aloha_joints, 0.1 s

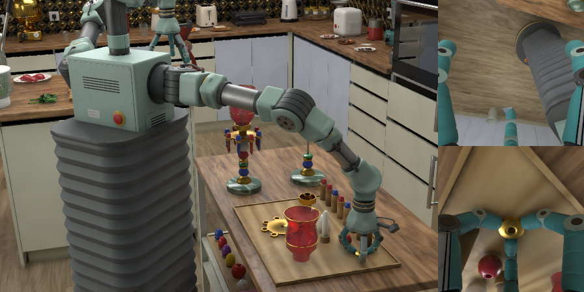R joints 83 94 -142 64 -64 46 -27, 144 -743 7, 0 0 -100, -83 56 0, 28, tips 0 -21 133, 19 11 133, -19 11 133. L joints 117 33 -86 103 -109 127 -61, 432 136 449, 0 0 -100, 0 -100 0, 142, tips 0 82 147, 71 -41 147, -71 -41 147. Torso joints 493. Base. Camera -1266 -1237 883, 77 53 -34, 55 -83 -4
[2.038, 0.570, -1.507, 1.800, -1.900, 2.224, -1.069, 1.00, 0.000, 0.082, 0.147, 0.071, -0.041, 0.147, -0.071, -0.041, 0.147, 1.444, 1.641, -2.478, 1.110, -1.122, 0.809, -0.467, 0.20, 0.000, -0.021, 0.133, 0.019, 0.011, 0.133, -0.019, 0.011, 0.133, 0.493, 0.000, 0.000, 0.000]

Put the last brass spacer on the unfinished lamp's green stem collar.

[2.038, 0.568, -1.507, 1.799, -1.900, 2.224, -1.069, 1.00, 0.000, 0.082, 0.147, 0.071, -0.041, 0.147, -0.071, -0.041, 0.147, 1.442, 1.634, -2.491, 1.106, -1.103, 0.803, -0.474, 0.08, 0.000, -0.018, 0.129, 0.012, 0.007, 0.127, -0.012, 0.007, 0.128, 0.493, 0.000, 0.000, 0.000]
